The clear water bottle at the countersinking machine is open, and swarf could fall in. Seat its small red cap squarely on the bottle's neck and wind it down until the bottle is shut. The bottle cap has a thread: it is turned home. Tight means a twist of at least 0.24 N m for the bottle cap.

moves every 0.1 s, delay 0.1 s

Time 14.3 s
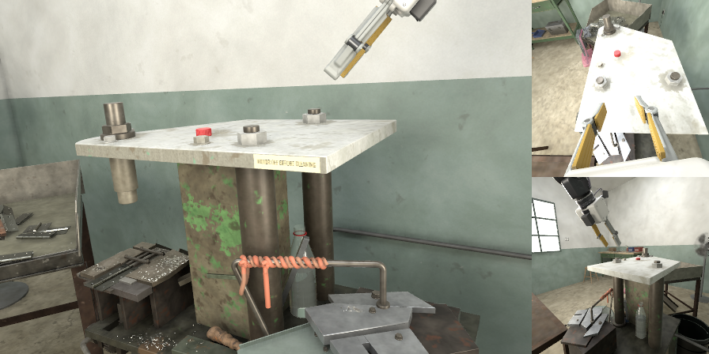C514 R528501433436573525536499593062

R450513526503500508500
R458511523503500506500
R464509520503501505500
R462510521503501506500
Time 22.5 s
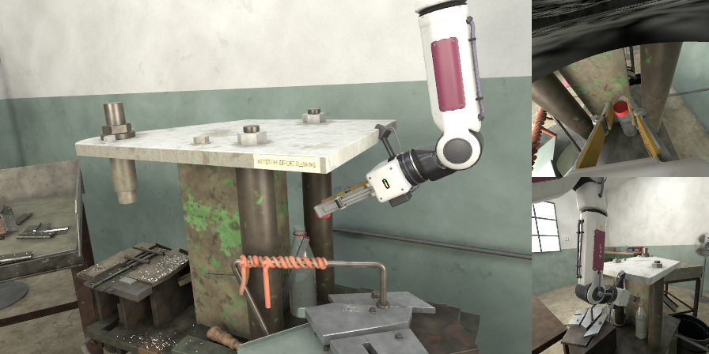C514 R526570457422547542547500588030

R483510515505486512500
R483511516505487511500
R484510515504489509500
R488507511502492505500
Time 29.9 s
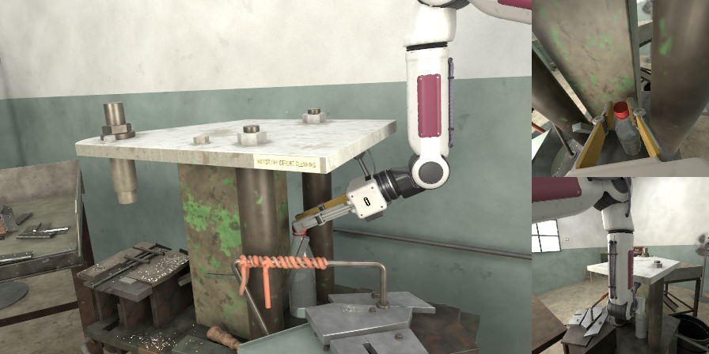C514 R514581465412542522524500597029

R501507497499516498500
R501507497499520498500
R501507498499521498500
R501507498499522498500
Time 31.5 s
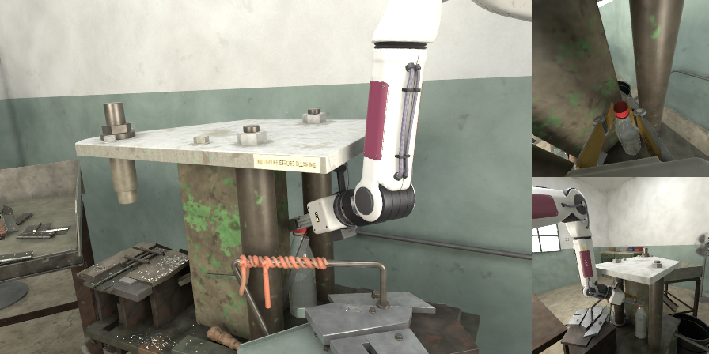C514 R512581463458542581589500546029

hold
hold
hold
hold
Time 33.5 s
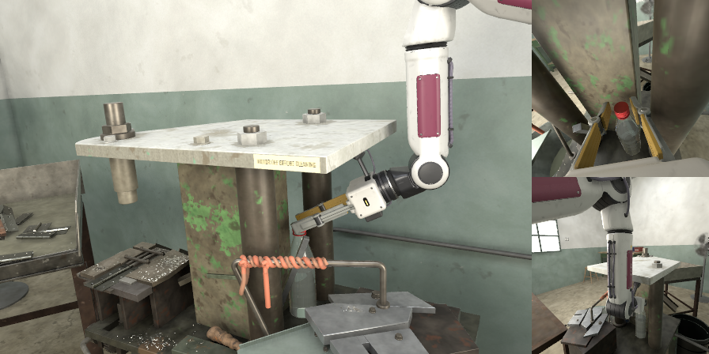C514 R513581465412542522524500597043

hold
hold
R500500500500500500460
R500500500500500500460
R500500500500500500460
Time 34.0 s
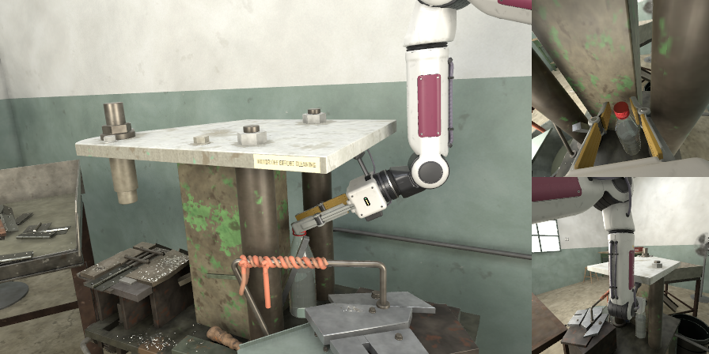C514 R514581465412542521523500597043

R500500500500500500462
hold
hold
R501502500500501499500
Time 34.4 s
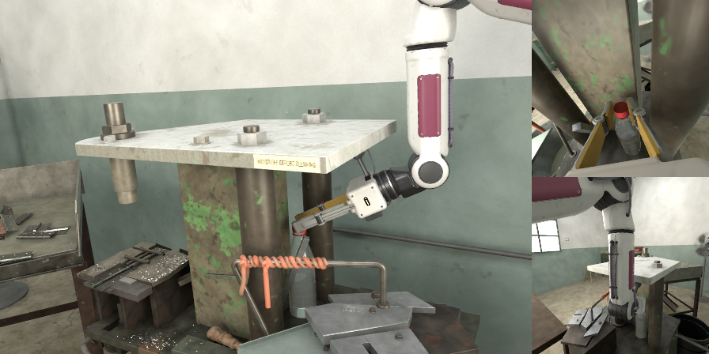C514 R514581465412542521523500597029

R501505499499501498500
R501507499499505498500
R501507498499511498500
R501507498499517498500
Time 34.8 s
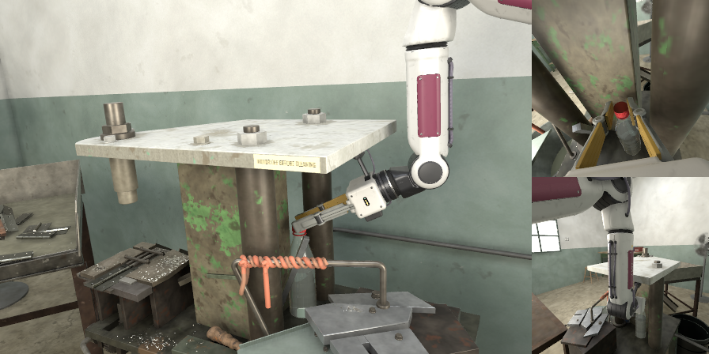C514 R513581465413542525527500596029

R501507498499520498500
R501507498499521498500
R501507498499522498500
R501507498499522498500
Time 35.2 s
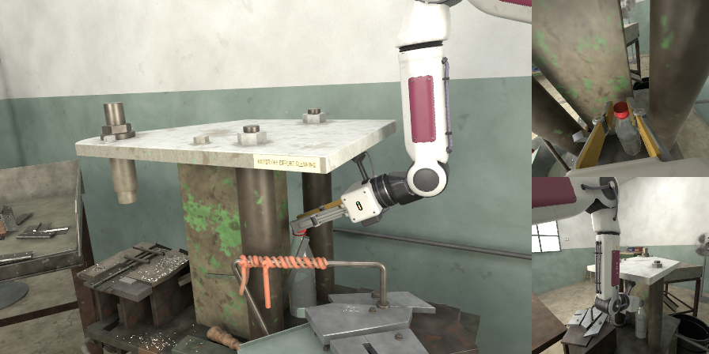C514 R513581464419542541546501589029

R501507498499522498500
R501507498499522498500
R501507498499522498500
R501507498499522498500
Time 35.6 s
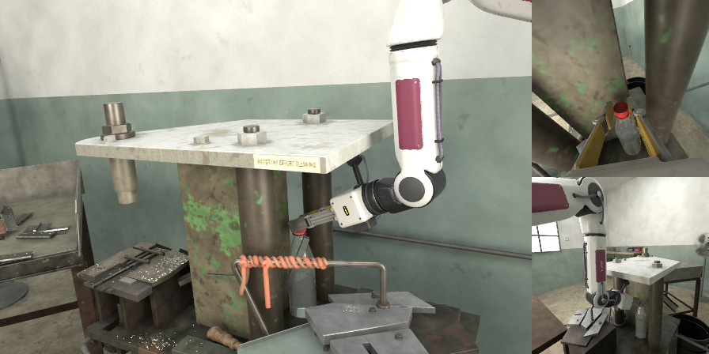C514 R513581464434542562568500573029

R501507499499522498500
R501507499499523498500
R501507499499522498500
R501506498499519499500
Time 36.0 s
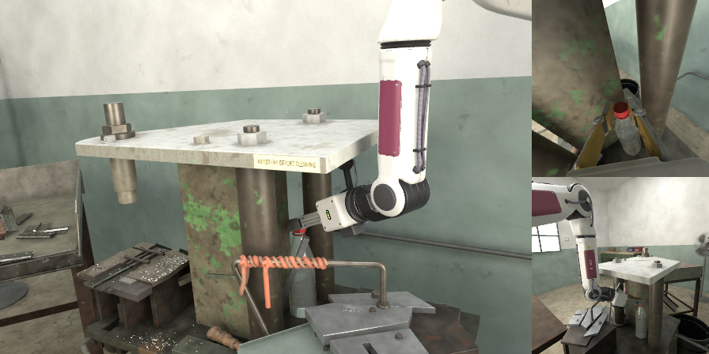C514 R512581464449542575583500556029

R500503499
R500501500500505500513
hold
hold
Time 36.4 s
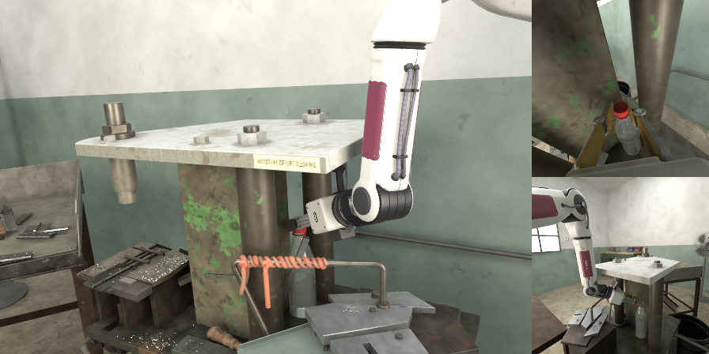C514 R512581463459542581589500545029

hold
hold
hold
R500499500500496500500
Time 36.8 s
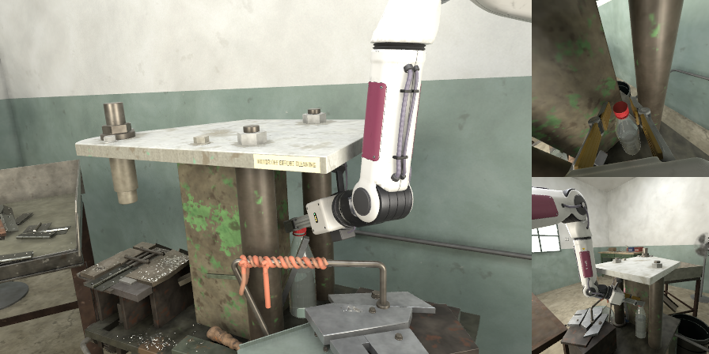C514 R512581463459542581589500545043

R501499501500489500500
R502499501500481500500
R502500501500477500500
R501500501499475500500
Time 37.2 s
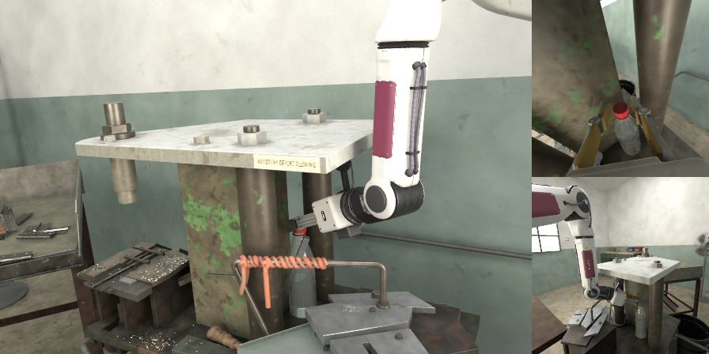C514 R513581464449542575582500557043

R501500501499475500500
R501500501499475500500
R501500501500475500500
R501500501500475500500
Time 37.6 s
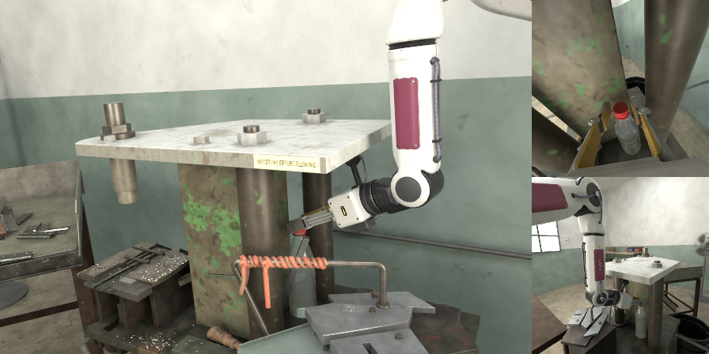C514 R513581464428543555560500580043

R501500501500475500500
R501500501499474500500
R501500502499474500500
R502500502500479500500
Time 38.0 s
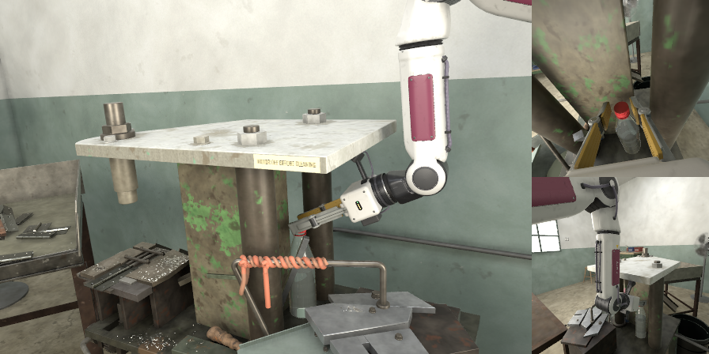C514 R513581464417543535539500592043

R502500501500486500500
hold
hold
hold
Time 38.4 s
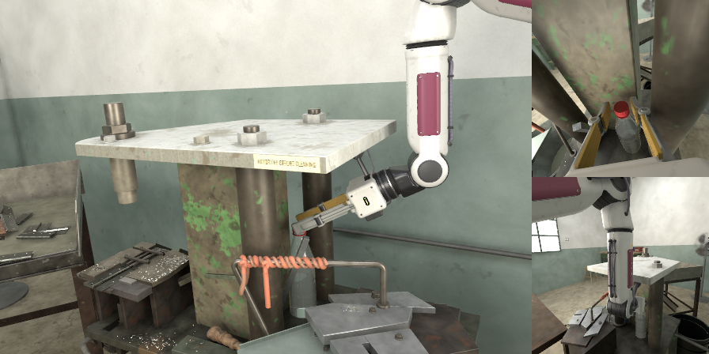C514 R514581465413543522524500597043

hold
R499500501500500500460
R499500500500500500460
R500500500500500500460
hold
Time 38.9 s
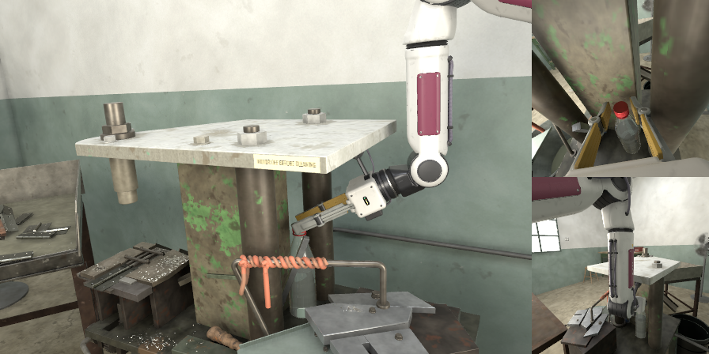C514 R514581465413543521524500597043

hold
R500500500500500500470
hold
R501503500
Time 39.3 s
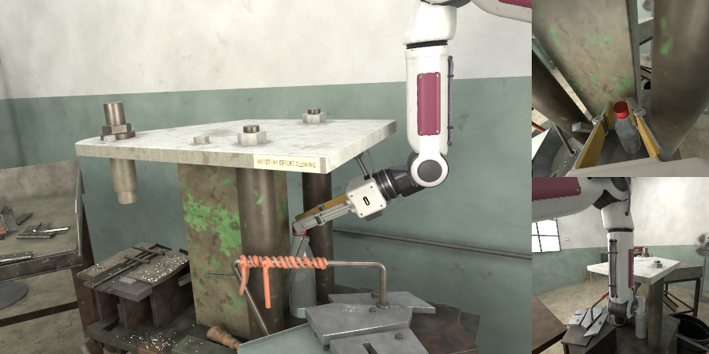C514 R514581465413543521524500597030

R501506499500501499500
R501507498500507499500
R501507498499514499500
R501507498499519499500
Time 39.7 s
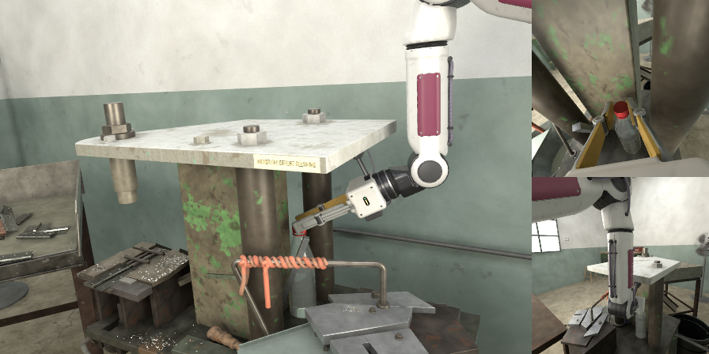C514 R514581465413543523525500597029

R500507498499521498500
R500507497499522498500
R500507497499522498500
R501507497499522499500
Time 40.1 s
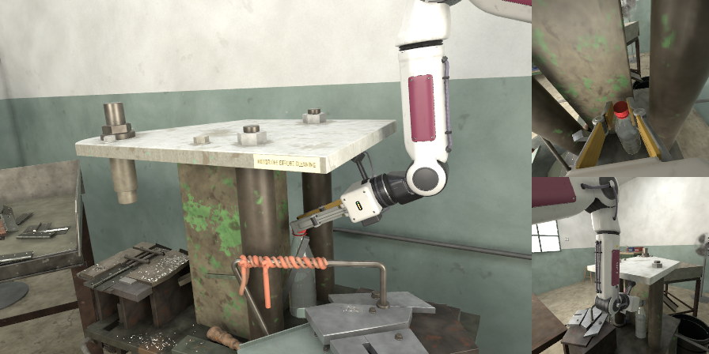C514 R513581464420543541546500589029

R500507498499522499500
R500507498499522498500
R500507498499522498500
R500507498499522499500
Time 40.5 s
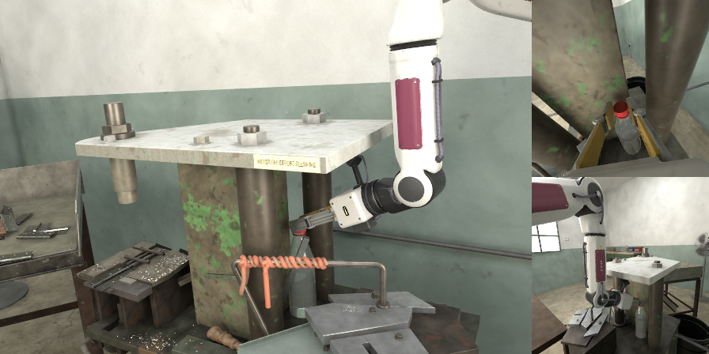C514 R513581464434543562569500573029

R501507498499522499500
R500507498499522499500
R500506498499521499500
R500504499499515499500
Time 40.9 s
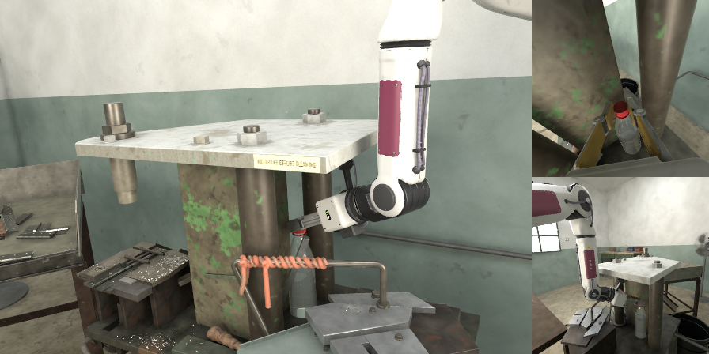C514 R512581463451543576584500554029

R500501499500508500513
R500500500
hold
hold
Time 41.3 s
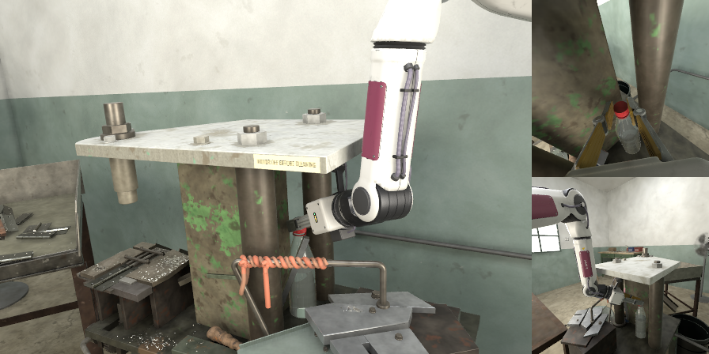C514 R512581463459543581589500545030

hold
hold
R500500500500499500500
R500499501500492500500
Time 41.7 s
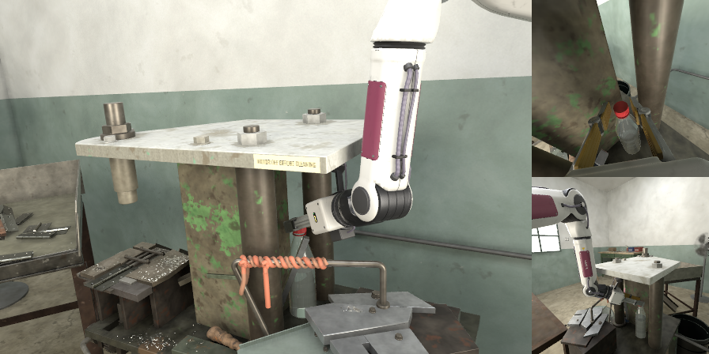C514 R512581463459543581589500545043

R501499502500484500500
R502499502500478500500
R502500501500476500500
R502501501500475500500
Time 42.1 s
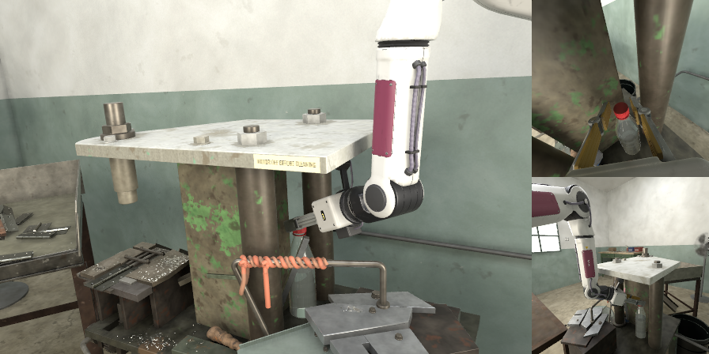C514 R512581464449543574582500557043

R501501501500475500500
R501501501499475500500
R501500501499475501500
R501500502499475501500
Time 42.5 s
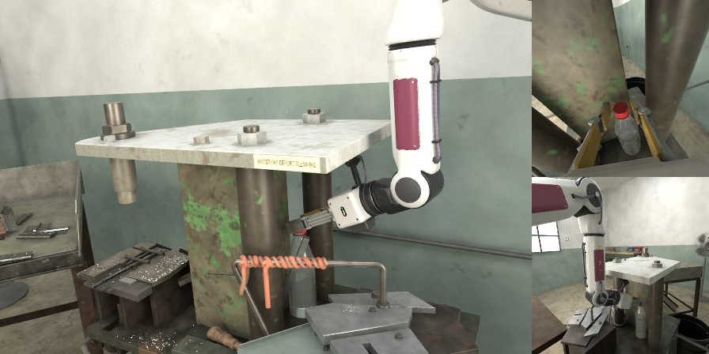C514 R513581464430543557563499578043

R501500502500475501500
R501500501500474500500
R501500502500476500500
R501500501500482500500
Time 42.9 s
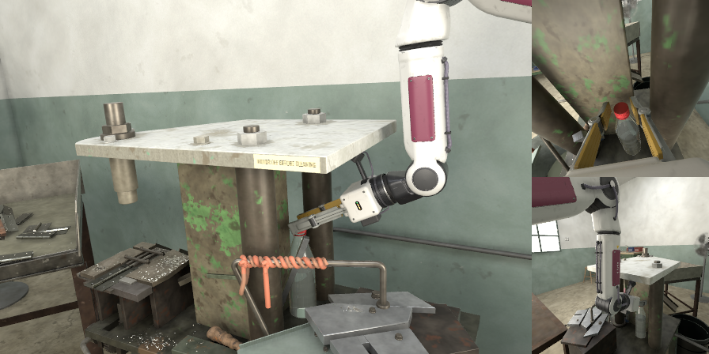C514 R513581464415543532535500594043

R501500501
hold
hold
hold
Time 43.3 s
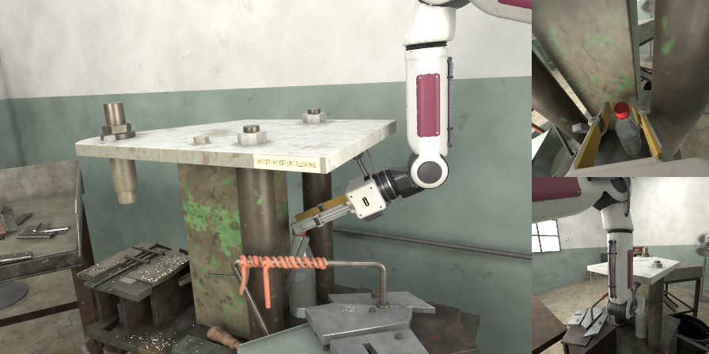C514 R513581465412543522524500597043

hold
R500500500500500500460
R500500500500500500460
R500500500500500500460
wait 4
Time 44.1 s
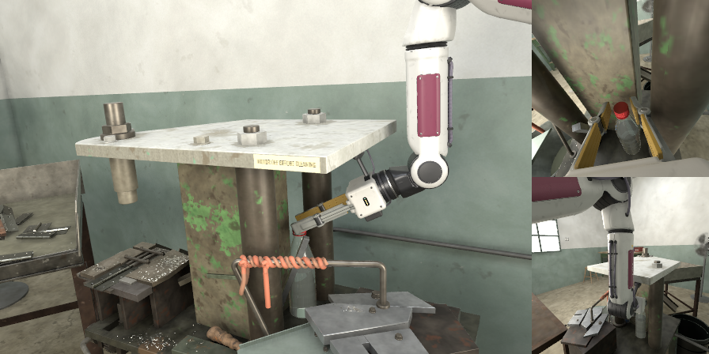C514 R513581465412543522524500597041

R500500500500500500467
hold
hold
R500502500500500499500
R501505499499500498500
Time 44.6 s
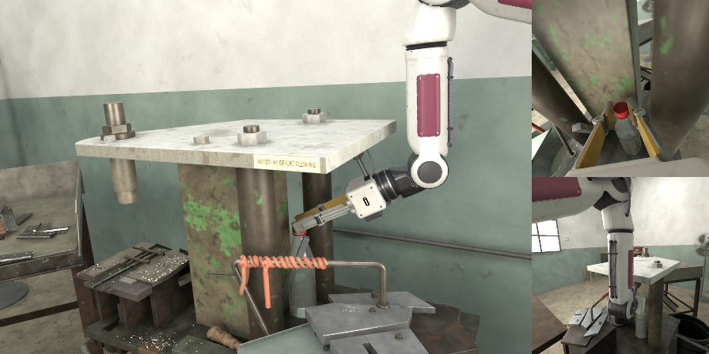C514 R513581465412543522524500597030

R501507499499504498500
R501508498499511498500
R501509497499519498500
R501510497499523497500
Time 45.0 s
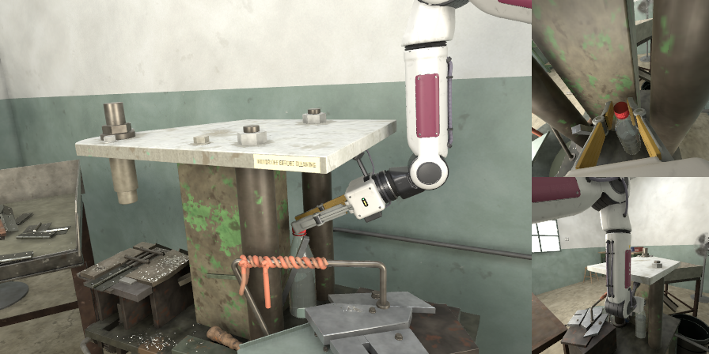C514 R513581465414543527530500595030

R501510497499525497500
R502511497498525497500
R502512497498525497500
R502512497498525497500
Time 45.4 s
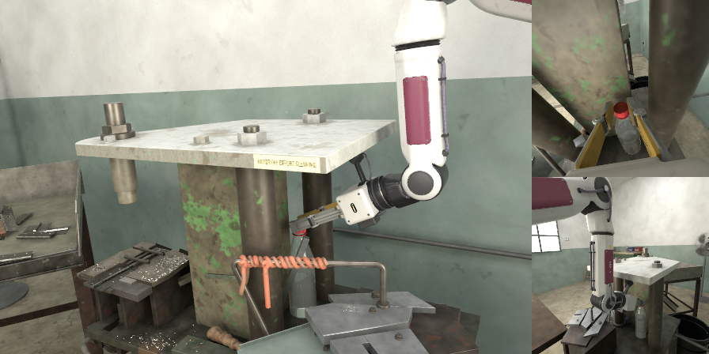C514 R513581464424543549555500584030

R502513497498525497500
R502513497498525497500
R502514498497525497500
R502515498497525497500
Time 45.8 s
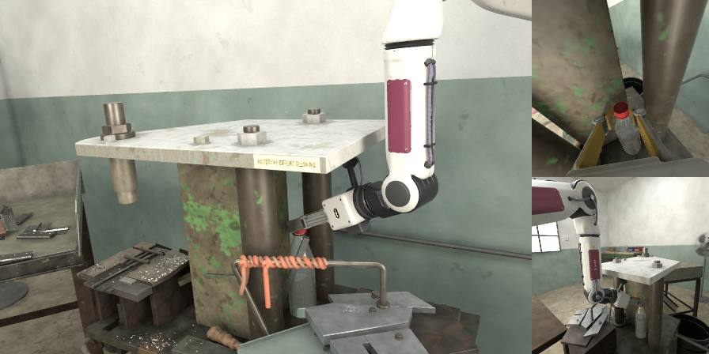C514 R513581464441543568576500565030

R502513498497521498500
R502509498498513498500
R501505500499506499500
R500502500
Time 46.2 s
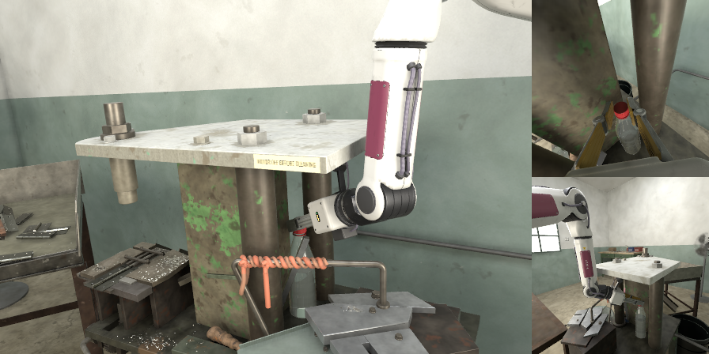C514 R512581463457543579588500547030

R500500501500501500512
hold
hold
hold
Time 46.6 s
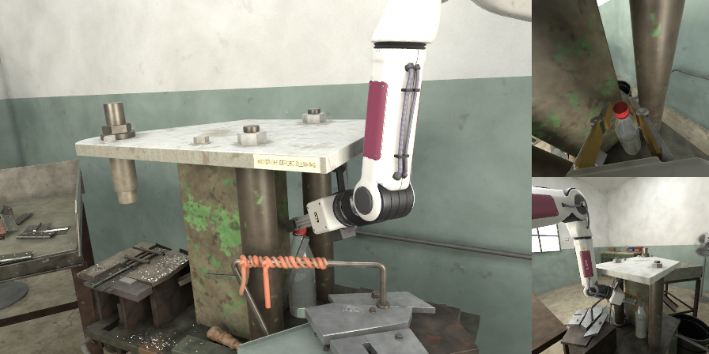C514 R512581464458543580589500546042

R500500500499496499500
R500499501499489499500
R501499501499483499500
R501500502499480500500
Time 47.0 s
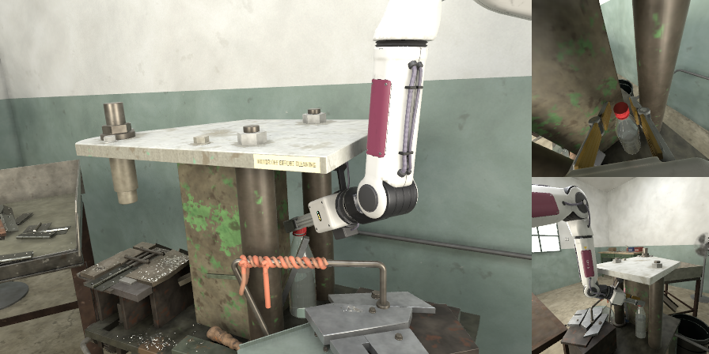C514 R512581464453544577585500552042

R501501501499479500500
R501501501499478500500
R501500501499478499500
R501500501499478499500
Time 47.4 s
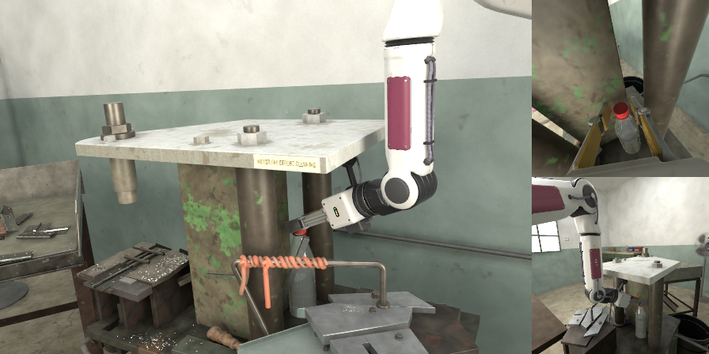C514 R513581464436545563570500571042

R500500501499478499500
R500500501499478499500
R500500502499478499500
R500501502499478499500
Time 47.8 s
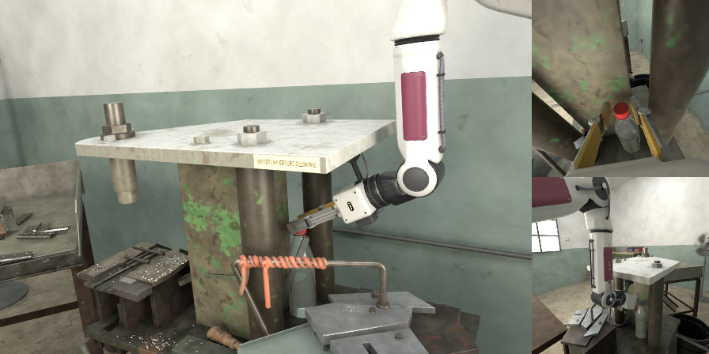C514 R512581464423546545550499586042

R500501502499478499500
R500501501499478499500
R501500501499481499500
R501500501
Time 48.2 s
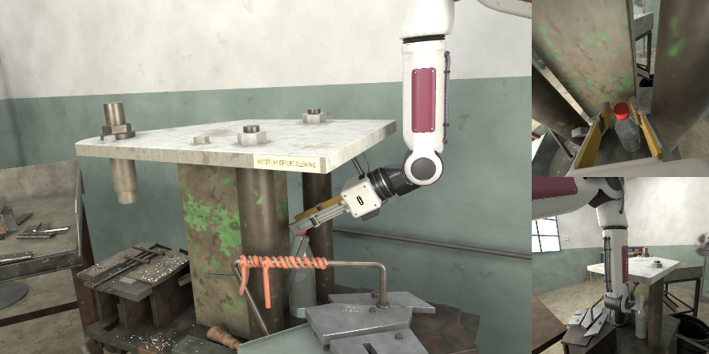C514 R512581465415548522525500597042

hold
hold
hold
R500500500500500500460
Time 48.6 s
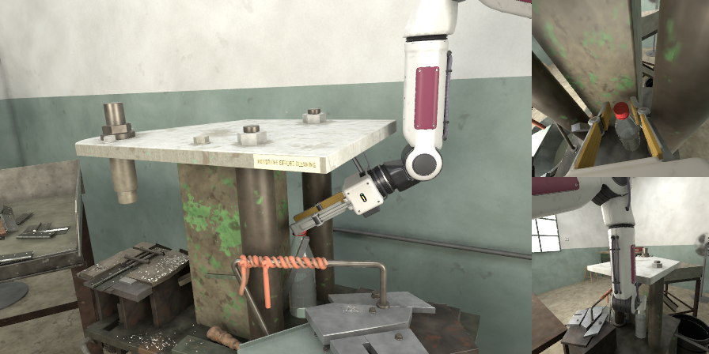C514 R513581465414548518520500598042

R500500500500500500460
R500500500500500500460
hold
R500500500500500500468
hold
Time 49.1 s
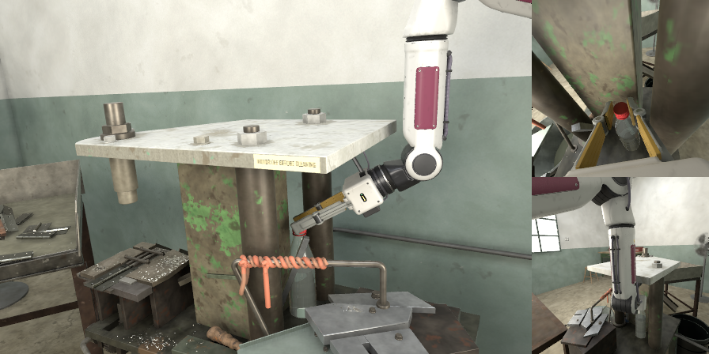C514 R513581465414548518520500598030

R500501500
R502507499500500499500
R503513498499501497500
R503516497499507497500
R503517497498514496500
R504518496498520496500
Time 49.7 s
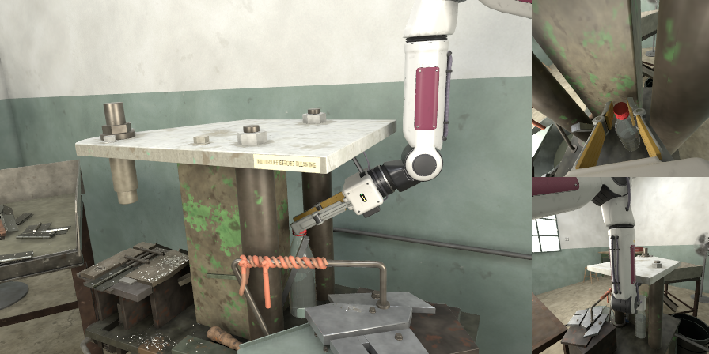C514 R513581465414548519522500598029

R504519496498523495500
R504520496498522495500
R504520496497521495500
R505521497497520495500
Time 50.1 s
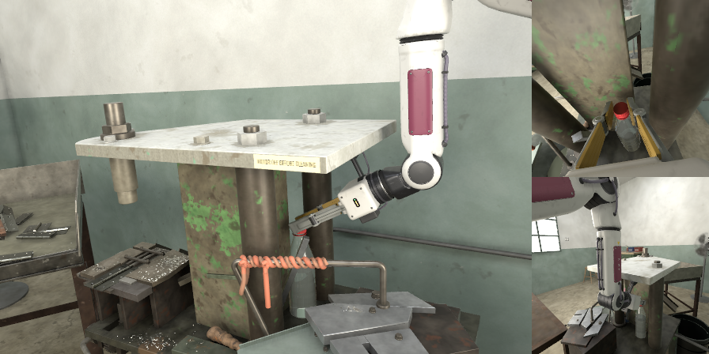C514 R513581465422547541546500589029

R505522497497519495500
R505522497497519495500
R505522497496519495500
R504520497497519496500
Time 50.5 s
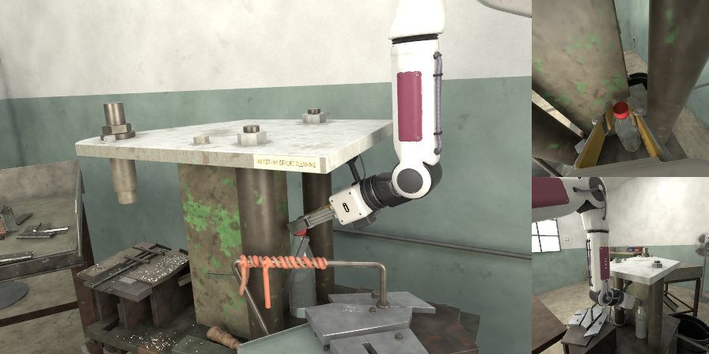C514 R513582464431548554561500579030

R504518497497518496500
R505517497497518496500
R505518497497517497500
R504518497497513497500
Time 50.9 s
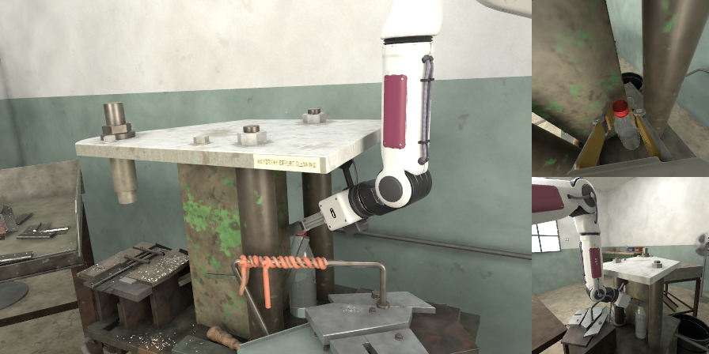C514 R512583464445548568578500563029

hold
hold
hold
hold
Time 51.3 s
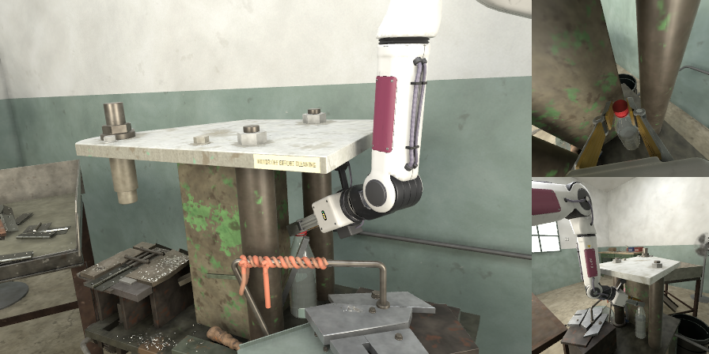C514 R512583464450548572583500556029

R503512500497501498500
R501508500499501499500
R500504501500500500500
R499501501500500500513
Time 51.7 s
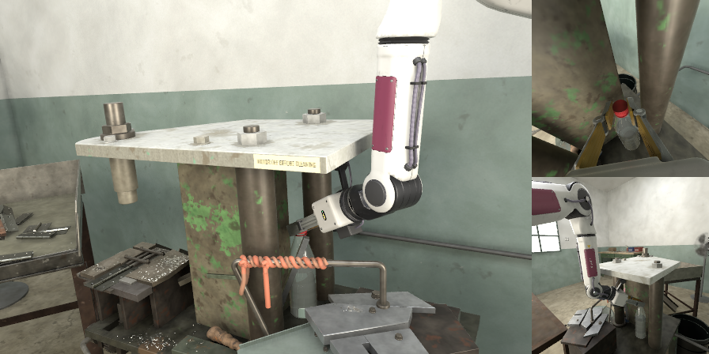C514 R512583464451548573583500556029

hold
R499500501
R499500501
R500498499
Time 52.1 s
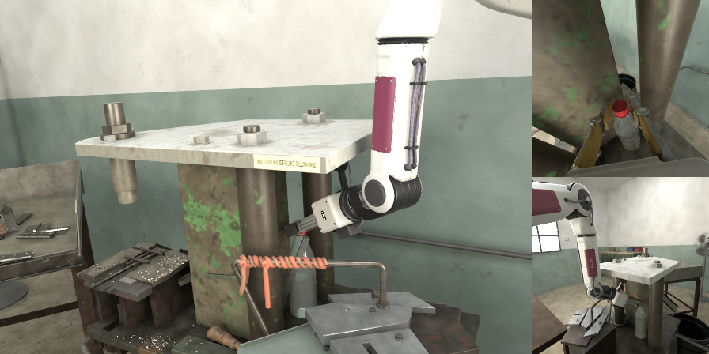C514 R512583464451548572583500556043

R504491494500499500500
R510483487500496500500
R520477478501493500500
R529477473501490500509
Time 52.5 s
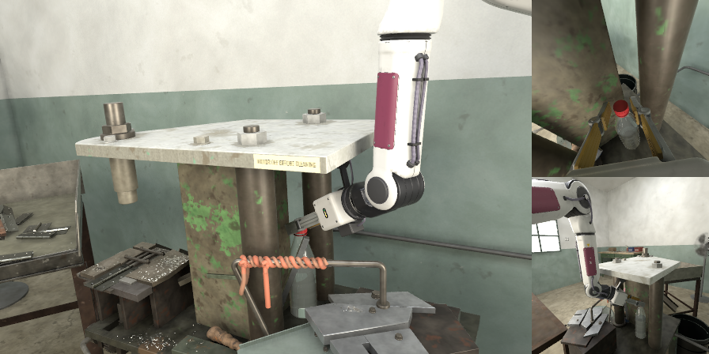C514 R513581462450548572582500557042

R536481470500488500500
R538486471500487501518
R535491475500489501500
R529494480500491500500
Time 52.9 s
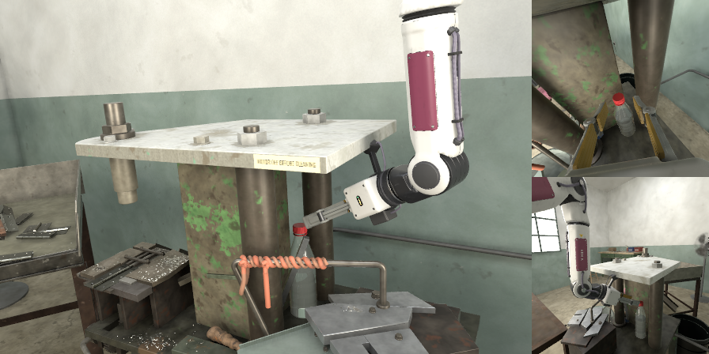C514 R525574453441548565574500567061

R518496487500494500500
hold
hold
hold
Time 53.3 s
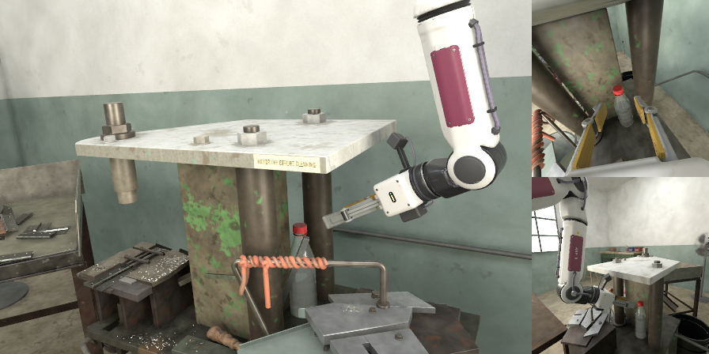C514 R532572448435548560568500573060

hold
hold
hold
hold
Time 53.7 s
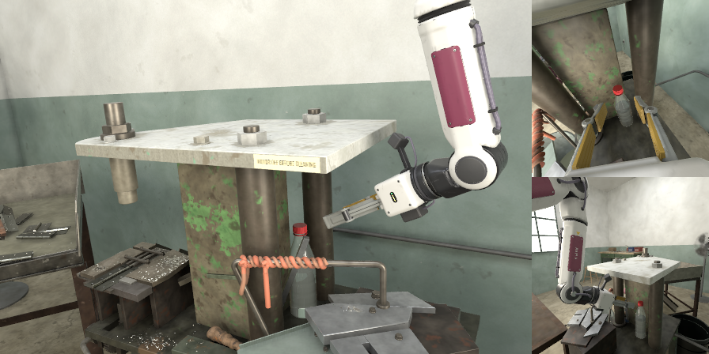C514 R532572448435548560568500573060

hold
hold
hold
